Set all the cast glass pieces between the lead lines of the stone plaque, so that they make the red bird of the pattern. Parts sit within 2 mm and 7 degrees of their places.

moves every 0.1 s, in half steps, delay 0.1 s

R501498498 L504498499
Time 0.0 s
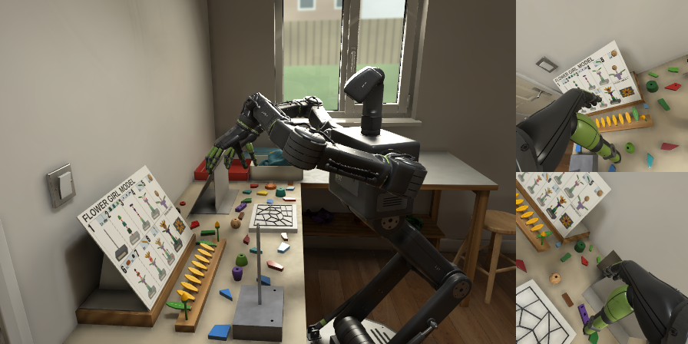C518 R479613610501600500403501475096t515488623i521606624m504606625r487607622l472604602e558563670 L473590533501600500597499525096t515512623i521394624m504394625r487393622l472396602e527559469

R501492498 L504494499
R502482500e502484500 L502482500e499484502
R504468499e502466500 L501468498e499468502
R503454497e502456500 L503454497e500456502
R501444498e500458500 L503446497e501454504
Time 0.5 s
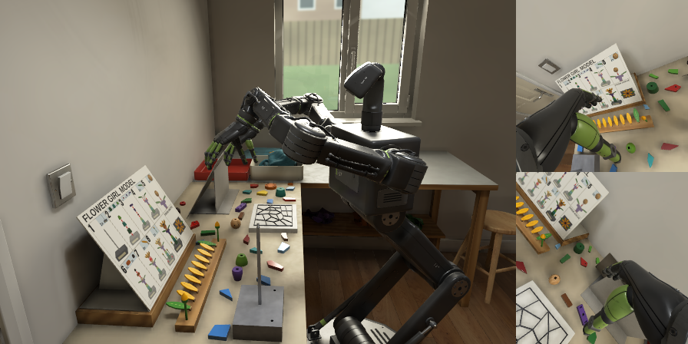C518 R479608610501600500403501475096t515488623i521606624m504606625r487607622l472604602e558560670 L473586533501600500597499525096t515512623i521394624m504394625r487393622l472396602e527556470

R502444500e500458500 L503444497e501454504
R501452498e500458500 L502454500e499456504
R503458497e500458500 L502458500e499458502
R501456498e500456500 L504456499e499458502
R501454498e500456500 L504456499e499458502
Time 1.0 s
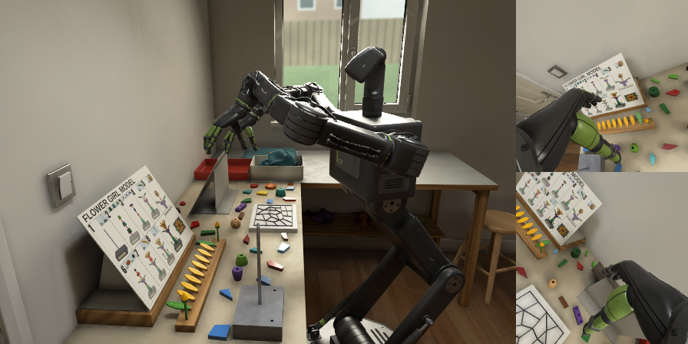C518 R479595610501600500403501475096t515488623i521606624m504606625r487607622l472604602e558549670 L473573533501600500597499525096t515512623i521394624m504394625r487393622l472396602e527544470

R504454499e502458500 L503454497e500456502
R504458499e502460500 L503458497e500460502
R503462497e500464500 L503462497e499464502
R501468498e498466500 L504468499e498466500
R501478498e499470502 L502478500e498474500
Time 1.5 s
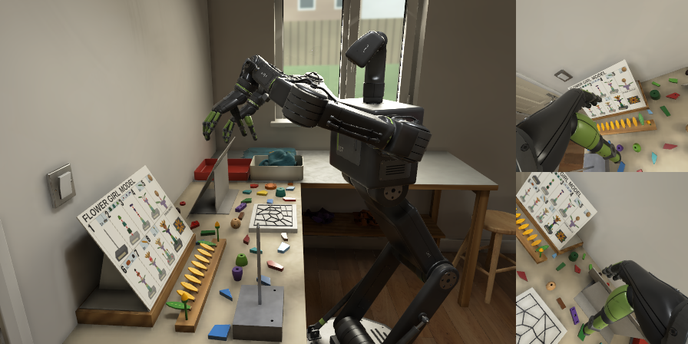C518 R479585610501600500403501475096t515488623i521606624m504606625r487607622l472604602e558537670 L473562533501600500597499525096t515512623i521394624m504394625r487393622l472396602e527533470

Re498486500
hold
hold
hold
R504496499
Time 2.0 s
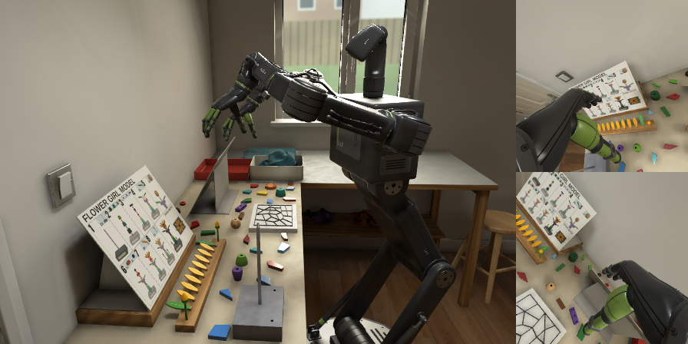C518 R479583610501600500403501475096t515488623i521606624m504606625r487607622l472604602e558534670 L473561533501600500597499525096t515512623i521394624m504394625r487393622l472396602e527530469

E507500
E530499
E562497
E591496
E606495
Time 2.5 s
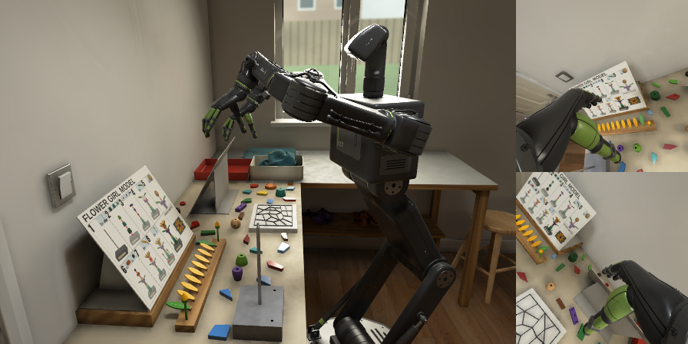C518 R479583610501600500403501475096t515488623i521606624m504606625r487607622l472604602e558534670 L473561533501600500597499525096t515512623i521394624m504394625r487393622l472396602e527530469

L504498498 E601495
E575496
hold
hold
hold
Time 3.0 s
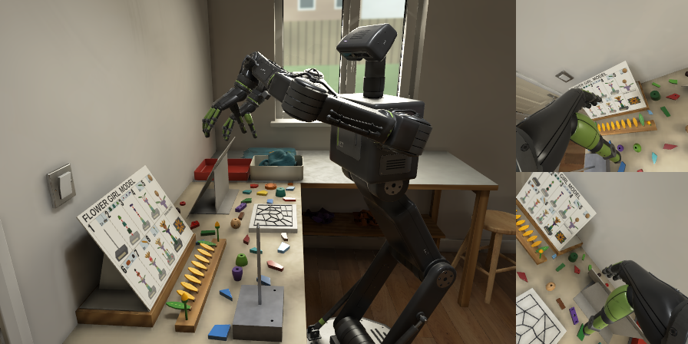C518 R479583610501600500403501475096t515488623i521606624m504606625r487607622l472604602e558534670 L473561533501600500597499525096t515512623i521394624m504394625r487393622l472396602e527530469

hold
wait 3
B500500498
B501500490
B503499479
B505498468
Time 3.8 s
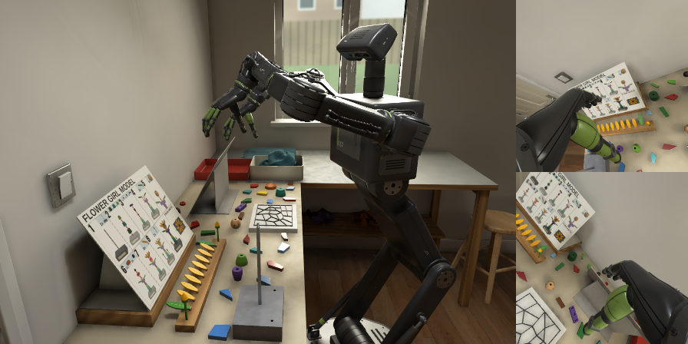C518 R480583612501600500403501477096t515488623i521606624m504606625r487607622l472604602e559534670 L472561535501600500597499523096t515512623i521394624m504394625r487393622l472396602e526530470

B506498459
B507498450
B508497441
B509496434
B509496428
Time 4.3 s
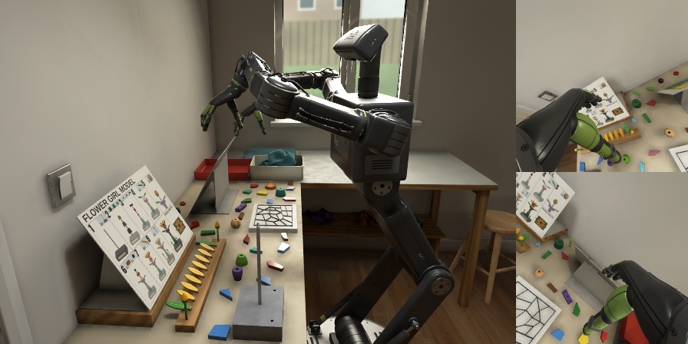C518 R490583633501600500400501494096t515488623i521606624m504606625r487607622l472604602e577534675 L469561558501600500600499505096t515512623i521394624m504394625r487393622l472396602e511530483

B510496424
B510496422
B511496419
B511496420
B511496423
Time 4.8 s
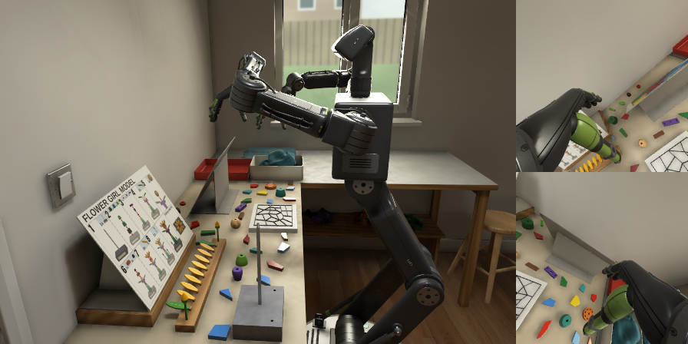C518 R514583660501600499403501523096t515488623i521606624m504606625r487607622l472604602e609534676 L472561595501600499597499476096t515512623i521394624m504394625r487393622l472396602e491530510

B510496426
B509496430
B508497436
B507498444
B506498452
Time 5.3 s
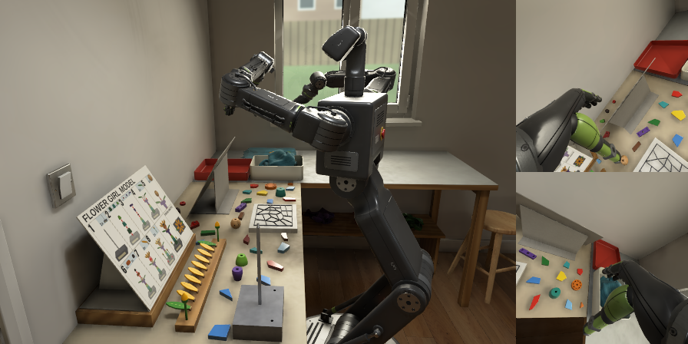C518 R541583678500600499412501548096t515488623i521606624m504606625r487607622l472604602e638533668 L484561626500600499588499452096t515512623i521394624m504394625r487393622l472396602e480530540

B506498462
B504499473
B502499483
hold
hold
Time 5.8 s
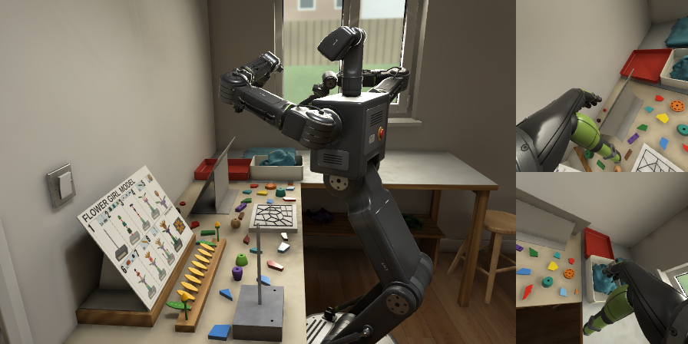C518 R554583683500600499418501557096t515488623i521606624m504606625r487607622l472604602e651534662 L491561638501600499582499443096t515512623i521394624m504394625r487393622l472396602e478530555

hold
hold
hold
hold
hold
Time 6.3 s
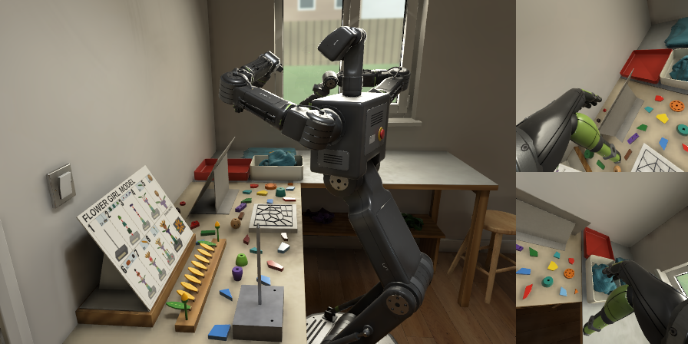C518 R554583683500600499418501557096t515488623i521606624m504606625r487607622l472604602e651534662 L491561637500600499582499443096t515512623i521394624m504394625r487393622l472396602e478530555

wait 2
Lm500502500
Li498500500m500519499r500511501l500502501
Li496500500m500544485r500542494l502524507
Li495500500m501554462r502563467l506554496
Lm502539457r503549448l507560468
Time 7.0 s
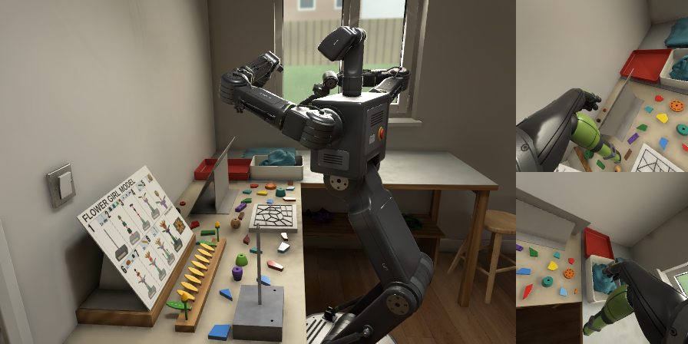C518 R554583683500600499418501557096t515488623i521606624m504606625r487607622l472604602e651534662 L491561637500600499582499443091t515512623i519394624m504418622r487412622l472404606e478530555

Li498500500m502516471r502521458l504536455
Ll501510466
Lm500501494l500500487
Lt500499500i500501500m500500495r500499495l501499494
L501496497t500488501i500511501r500499496
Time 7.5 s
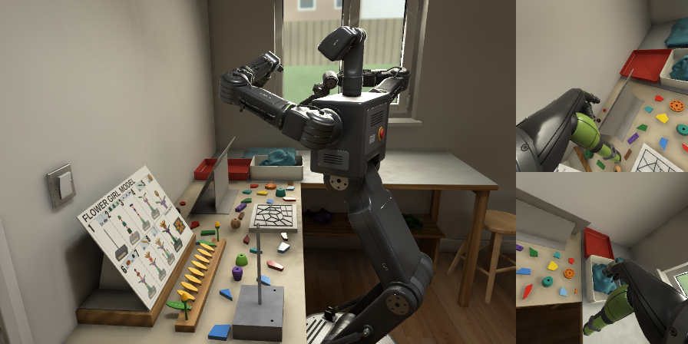C518 R554583683500600499418501557096t515488623i521606624m504606625r487607622l472604602e651534662 L491561637500600499582499443072t515512623i515395624m506457578r490461570l478462563e478530555

L501490497t500485501i500513501
L495484491500498500500t500486501i500515501
L488480486500494500500t500495500i500503500
L468482472500486500500t500485500i500515500m500500499r500500498l500500499
L445488456500478500500t500495500i500505500m500500501r500499500l500499500e487476461
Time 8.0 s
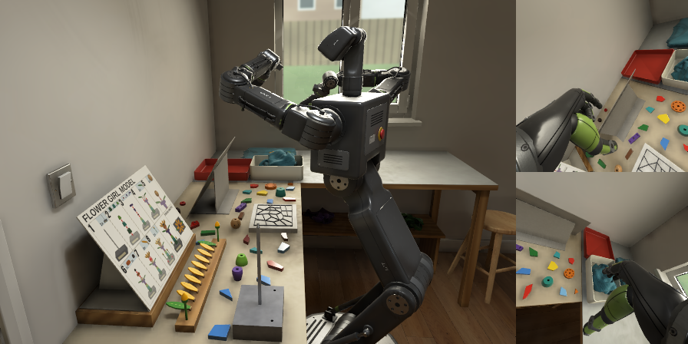C518 R554583683500600499418501557096t515488623i521606624m504606625r487607622l472604602e651534662 L490558636500600499583499444047t515496624i515411625m506456574r490460566l479461560e478528554

L424494440502472499500t501481499i501518499m500500499r500500499l500500499e480476445
L412496431502468499500t500502500i500497500m500500501r500500501l500500501
L407498426500466500500
L404498426498464501500
L405500427498466501500
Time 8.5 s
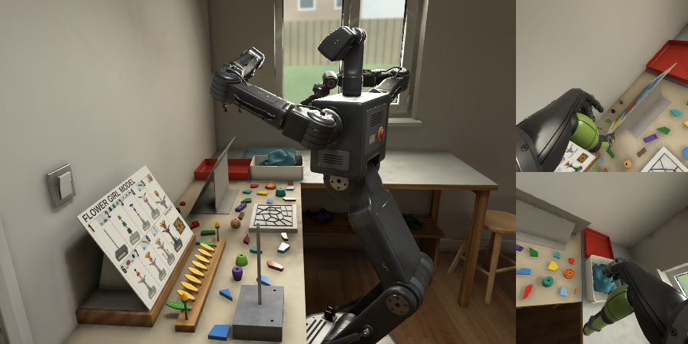C518 R554583683500600499418501557096t515488623i521606624m504606625r487607622l472604602e651534662 L470557622501600500595499468035t515487625i515418626m506457575r490460566l479461560e472526541

L407500426500466500500e483504450
L407500426500466500500e487502452
L405500427501464502500e488506459
L405514427498466501500e487514466
L407532426500466500500e485524465
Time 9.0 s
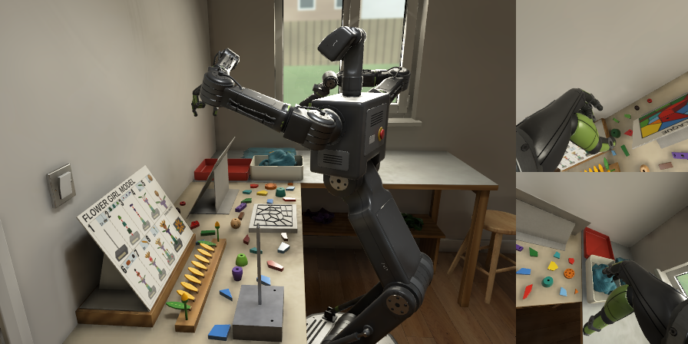C518 R554583683500600499418501557096t515488623i521606624m504606625r487607622l472604602e651534662 L444557603501600500600499500039t515490625i515416625m506456575r490460566l479461560e467528527

L407546426500466500500e485530465
L404556426501466502500e484534472
L408558428499466503500e489532476
L411560429498466501500e490530487
L423560438500470500500
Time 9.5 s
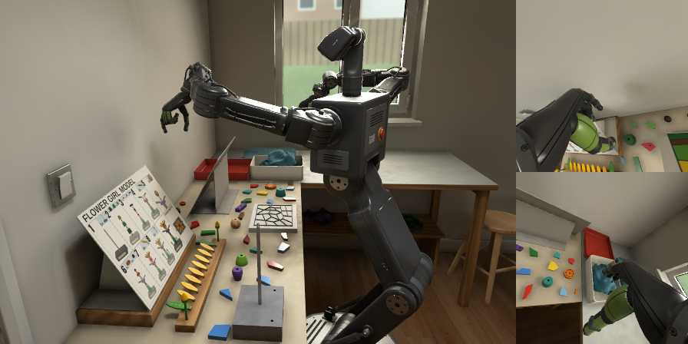C518 R554583683500600499418501557096t515488623i521606624m504606625r487607622l472604602e651534662 L418570584501600500595499531039t515490625i515416625m506456575r490460566l479461560e464536519

L439562450501476502500
L462562469501484502500
L485560486500492500500
L497558495
L501558497
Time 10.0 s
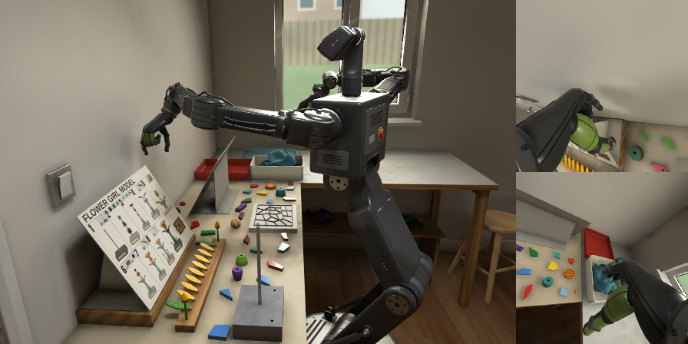C518 R554583683500600499418501557096t515488623i521606624m504606625r487607622l472604602e651534662 L404587574502600500587498549039t515490625i515416625m506456575r490460566l479461560e462544517

L501544497
L501520497
hold
hold
hold
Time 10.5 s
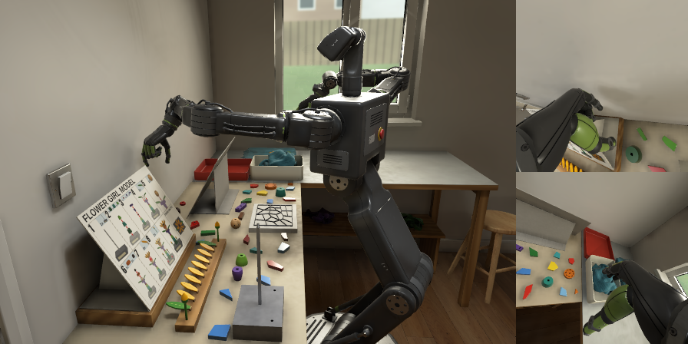C518 R554583683500600499418501557096t515488623i521606624m504606625r487607622l472604602e651533662 L404596574501600500587499549039t515490625i515416625m506456575r490460566l479461560e461549516

hold
hold
L502496496
hold
L502496496
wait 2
L501524497e499506503
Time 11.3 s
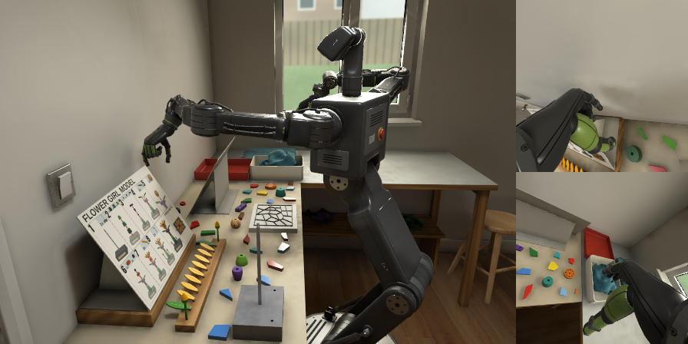C518 R554583683500600499418501557096t515488623i521606624m504606625r487607622l472604602e651534662 L405596574501600500587499549039t515490625i515416625m506456575r490460566l479461560e461549516

L501550497e498518501
L501562497e498526501
L501560497
L501562497
L502560499
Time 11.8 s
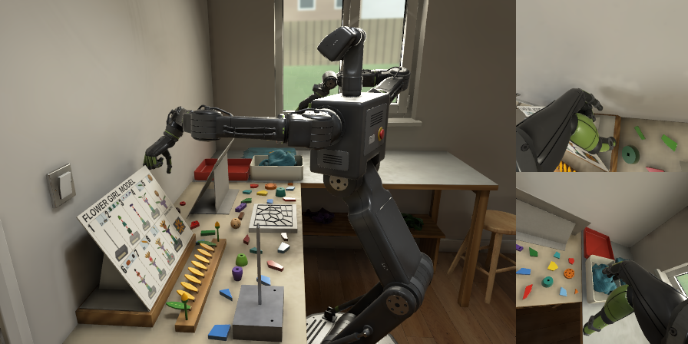C518 R554583683500600499418501557096t515488623i521606624m504606625r487607622l472604602e651534662 L404608573502600500587499549039t515490625i515416625m506456575r490460566l479461560e461553516

L502560499
L501560497
L501560497
L501562497e503522510
L501560497e502524512
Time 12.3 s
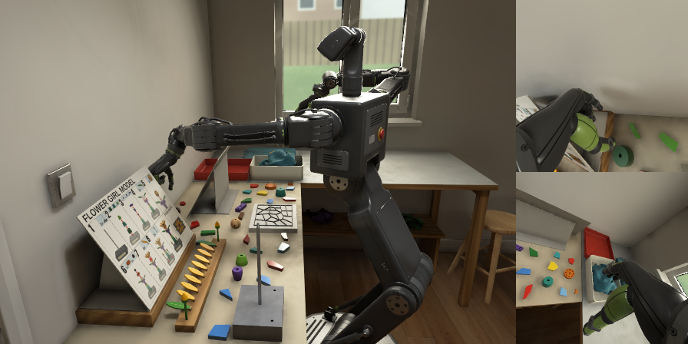C518 R554583683500600499418501557096t515488623i521606624m504606625r487607622l472604602e651534662 L405625574502600500587498549039t515490625i515416625m506456575r490460566l479461560e461562518

L501560497e504528511
L502562496
L502556499501500502500
L502560499
L501560497
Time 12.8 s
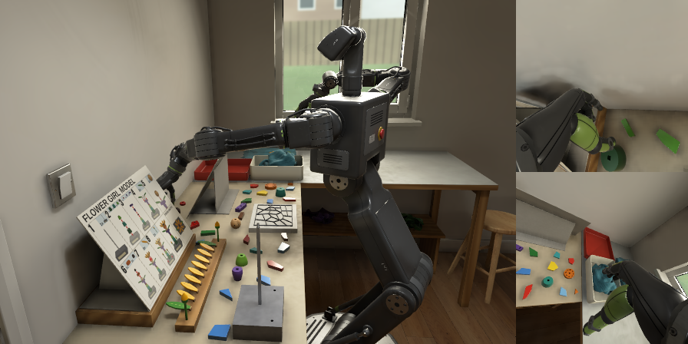C518 R554583683500600499418501557096t515488623i521606624m504606625r487607622l472604602e651533662 L405642574501600500587499549039t515490625i515416625m506456575r490460566l479461560e462569521

L501558497
L501552497
L502538499
L501524497
L502510499
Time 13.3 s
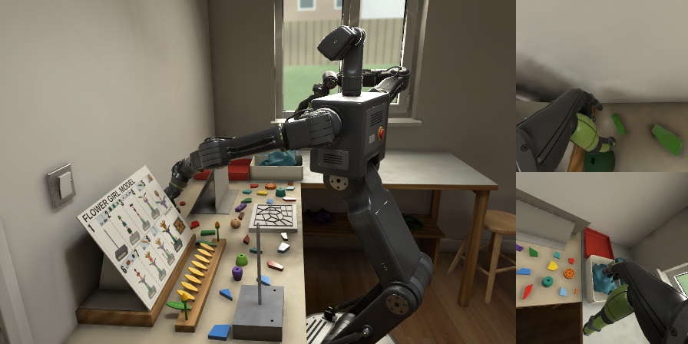C518 R554583683500600499418501557096t515488623i521606624m504606625r487607622l472604602e651533662 L404656574501600500587499549039t515490625i515416625m506456575r490460566l479461560e464578525

hold
hold
hold
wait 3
L495508503500498500500
L493518508500496500500
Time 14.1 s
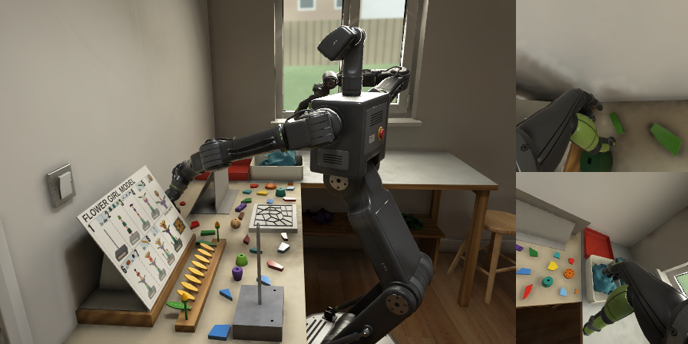C518 R554583683500600499418501557096t515488623i521606624m504606625r487607622l472604602e651533662 L404658574501600501587499549039t515490625i515416625m506456575r490460566l479461560e464579525

L495524512
L496526509498498501500
L498524504
L500520500
L501514497
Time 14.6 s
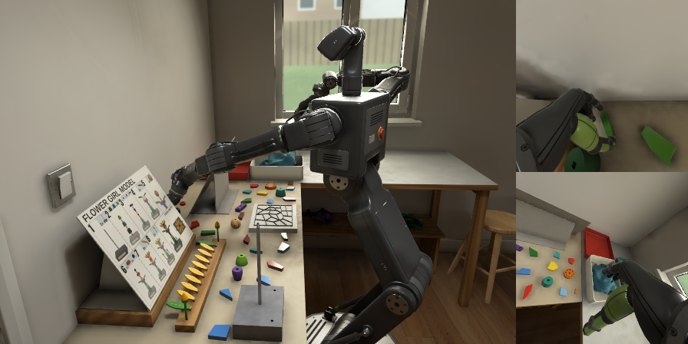C518 R554583683500600499418501557096t515488623i521606624m504606625r487607622l472604602e651533662 L403665576501600500586499551039t515490625i515416625m506456575r490460566l479461560e468583534

L501510497
hold
L502508496
hold
hold
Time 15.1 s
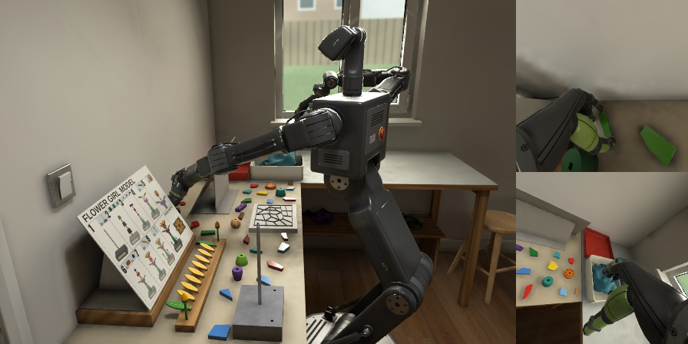C518 R554583683500600499418501557096t515488623i521606624m504606625r487607622l472604602e651533662 L403666576501600500586499551040t515491624i515416625m506456575r490460566l479461560e469585535

L502500496i500499500
L502494496t500495500i500505500
hold
Lt500496500i500505500
Lt500496500i500505500
Li500505500
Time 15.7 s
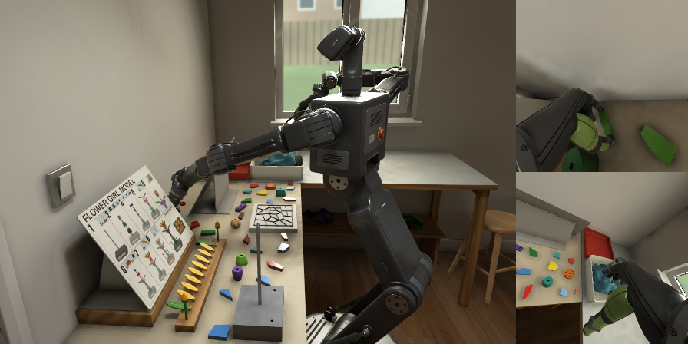C518 R554583683500600499418501557096t515488623i521606624m504606625r487607622l472604602e651533662 L403666576501600500586499551033t515486624i515421625m506456575r490460566l479461560e468584534

Lt500501500i500501500
Lt500496499i500504499m500500498r500500499l500500499
Lt500494499i500505499m500500497r500500497l501500497
Lt500493499i500506499m500500497
Lm500500497r500500497l501500497
